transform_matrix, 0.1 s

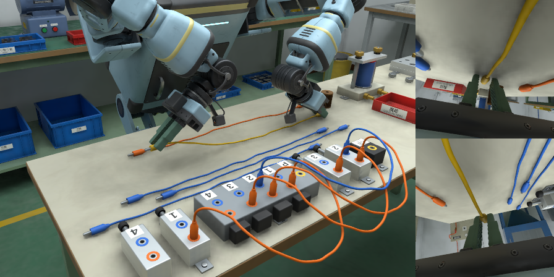R 427 -297 873, -1 -76 -65, 100 -1 0, 12. L 426 256 815, -1 76 -65, -100 -1 1, 22. Base. Camera 1092 -629 1274, -72 51 -47, 57 82 1
right matrix: 0.005 1.000 -0.007 0.427 0.649 -0.009 -0.761 -0.297 -0.761 -0.001 -0.649 0.873; gripper: 0.012
left matrix: -0.001 -1.000 -0.015 0.426 -0.649 -0.011 0.761 0.256 -0.761 0.010 -0.649 0.815; gripper: 0.022
base: 0.000 0.000 0.000

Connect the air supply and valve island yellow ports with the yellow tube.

right matrix: 0.004 1.000 -0.008 0.428 0.649 -0.009 -0.761 -0.297 -0.761 -0.002 -0.649 0.873; gripper: 0.000
left matrix: -0.005 -1.000 -0.018 0.426 -0.655 -0.010 0.756 0.256 -0.756 0.016 -0.655 0.813; gripper: 0.002
